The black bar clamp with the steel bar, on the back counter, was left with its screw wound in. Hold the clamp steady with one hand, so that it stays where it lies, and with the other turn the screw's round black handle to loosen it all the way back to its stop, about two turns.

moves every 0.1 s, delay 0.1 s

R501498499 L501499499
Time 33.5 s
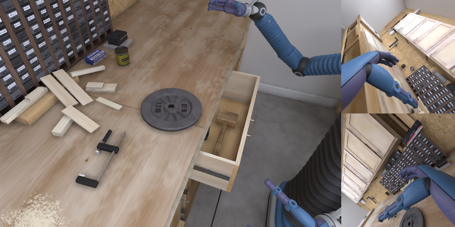C545 R559608515449483415416488553116t515473639i523611642m506611642r489611637e694705548 L550639305417483553553506584116t515527639i523389642m506389642r489389637e664756321

Rt508505502i500504499m500501500
Rt539529504i501518493m500510500r500505499
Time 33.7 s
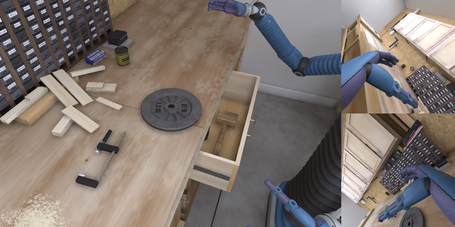C545 R559608515449483415416488553116t517474639i523612642m506611642r489611637e694705548 L550639305417483553553506584116t515527639i523389642m506389642r489389637e664756321

Rt567567490i502529487m499533495r498520496
Rt561599465i503539475m499541490r495534488
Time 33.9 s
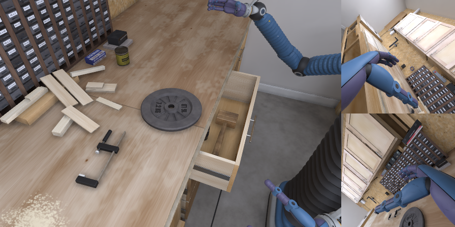C545 R559608515449483415416488553109t558503642i524629635m506626642r489620636e694705548 L550639305417483553553506584116t515527639i523389642m506389642r489389637e664756321

Rt515609446i502524483m498541482r493539480
Rt481579456i501512490m499526483r495525484
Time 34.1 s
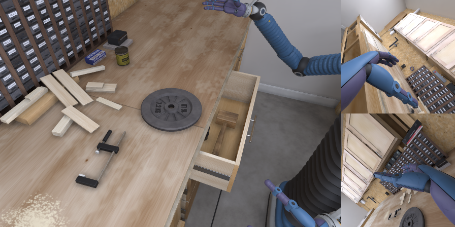C545 R559608515449483415416488553061t593578607i526652619m505657632r485647625e694705548 L550639305417483553553506584116t515527639i523389642m506389642r489389637e664756321

Rt474539478i501508492m499515487r498512490
Rt487512494i501507493m500507492r499506494
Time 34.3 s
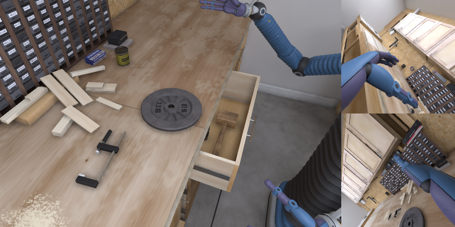C545 R559608515449483415416488553032t571615586i526656616m504669621r482658617e694705548 L550639305417483553553506584116t515527639i523389642m506389642r489389637e664756321

Rt491505498m500503496
Li499500500m500502500
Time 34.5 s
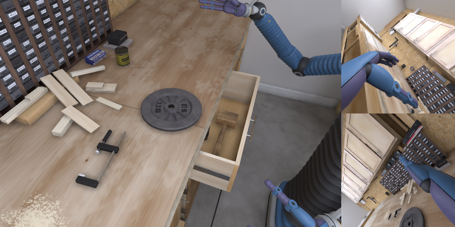C545 R559608515449483415416488553033t567618584i527660612m504672618r482662613e694705548 L550639305417483553553506584116t515527639i523389642m506389642r489389637e664756321

Rr500501499 Li497500500m499521499r500512501
Li495500500m498554482r499550491
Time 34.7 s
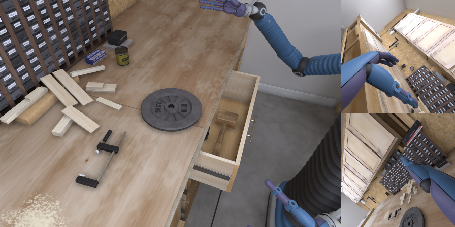C545 R559608515449483415416488553031t562620584i527660611m504672617r482662613e694705548 L550639305417483553553506584116t515527639i522389642m506396642r489391638e664756321

Li494500500m500567458r500572464
Li495500500m502549444r502560437
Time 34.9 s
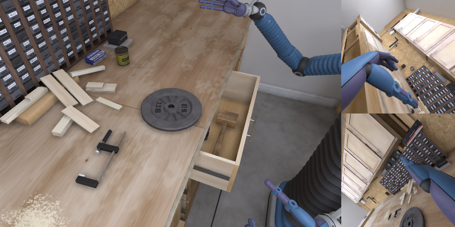C545 R559608515449483415416488553031t562620584i527660611m504672617r482663612e694705548 L550639305417483553553506584095t515527639i518389642m504445622r489441625e664756321

Lr502527446
Lr502505473
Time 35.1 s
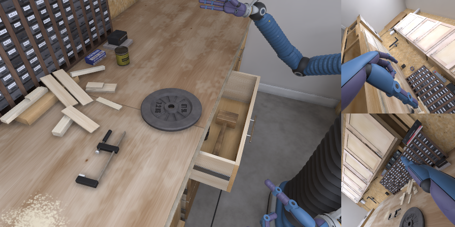C545 R559608515449483415416488553031t562620584i527660611m504672617r482663612e694705548 L550639305417483553553506584085t515527639i515389642m506465586r490469579e665756321

Lm500501494r501500492
Lt500499500i500501500
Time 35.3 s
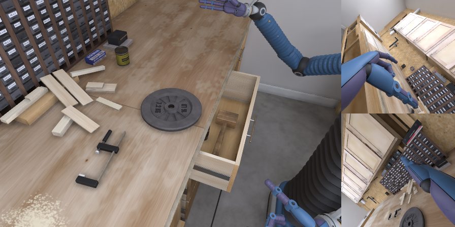C545 R559608515449483415416488553031t562620584i527660611m504672617r482663612e694705548 L550639305417483553553506584085t515527639i515389642m506466582r491468572e664756321

R496500493502500500500 L495498501499502501500t500496501i500504500e503499487
R488502484505499499500 L487498504497505502500t500493502i500507500e504496471
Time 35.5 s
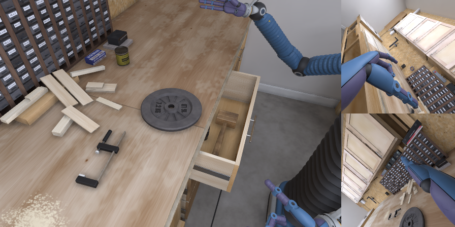C545 R558609515449484415416487553031t562620584i527660611m504672617r482663612e694705548 L549639305418483554554507584083t515526639i515391642m506466580r491469571e665756319

R478505472509499499500 L477498507495509504500t500490502i500509500e500492460
R471508464511498498500 L468497509493512505500t500489502i500510500
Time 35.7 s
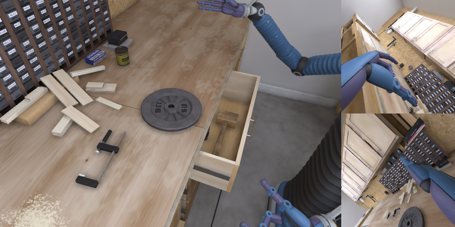C545 R554610509450489414415485551031t562620584i527660611m504672617r482663612e690704547 L545639307422483560559511580074t515521640i515396642m506466580r491469571e665754310

R467509460512498498500 L462497511491513505500t500491504i500511500
R466509459513498498500 L461496513491513505500t500489501i500511500
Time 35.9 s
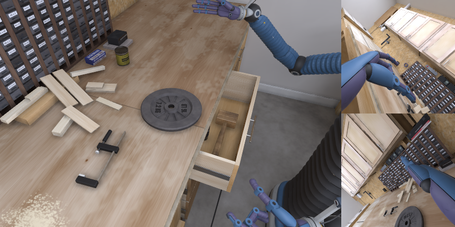C545 R547613501452497413414482548031t562620584i527660611m504672617r482663612e684701546 L537639310428484568565518573064t515513642i515404642m506466580r491469571e663751300

R467509460513499498500 L460495515490513505500t500489500i500511500
R468509460512499498500e467489485 L458495517490513505500t500490498i500510500
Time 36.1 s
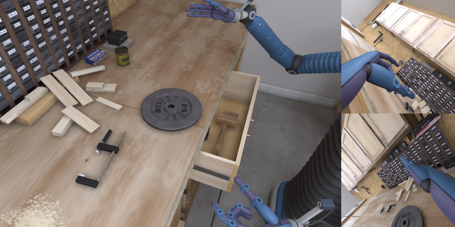C545 R540616493453506412413479545031t562620584i527660611m504672617r482663612e678698544 L531639314434486574570522568051t515505643i515411642m506466580r491469571e660748292

R508495506498500501500e505503501 L502497499500500501500t500495499i500510500
R521491519 L499501498i500510500
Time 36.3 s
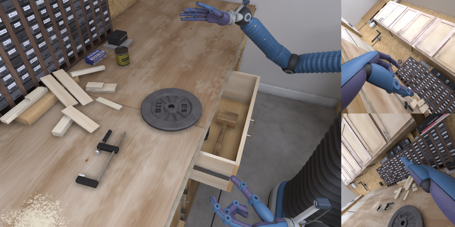C545 R538616490453508412413478544031t562620584i527660611m504672617r482663612e675697543 L531639314434485573570523568047t515504644i515417642m506466580r491469571e661748292

L501499498500500500500t500495499i500511500
L502498496t500495501i500511500
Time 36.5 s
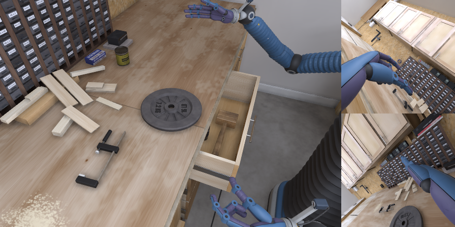C545 R541615494453504412413479545031t562620584i527660611m504672617r482663612e678698544 L531639313434485573570523568040t515500643i515424642m506466580r491469571e661748292

R501498499 L501499497t500492501i500505500
R503498500 L501499497t500490501i500505500e498501505
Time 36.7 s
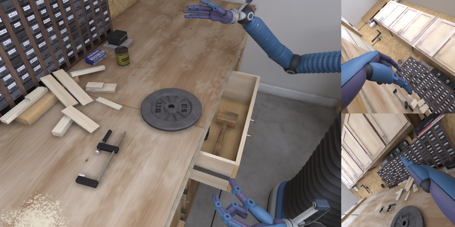C545 R541615494453504412413479546031t562620584i527660611m504672617r482663612e678698544 L531639313434485573570522568034t515497643i515430642m506466580r491469571e661748292

Lt499489501e495503512
Lt499499500e493505518
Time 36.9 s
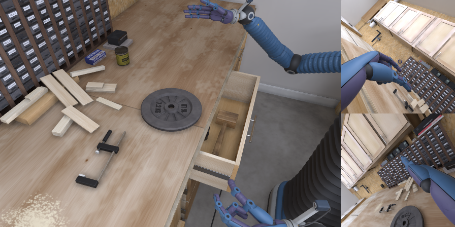C545 R541615494453504412413479546031t562620584i527660611m504672617r482663612e679698544 L531639312434485573570523568027t516491644i515432642m506465580r491469571e660748293

Lt499497501i500505499m500500498r500500497e493505519
R501499502 Lm501500496r500500496
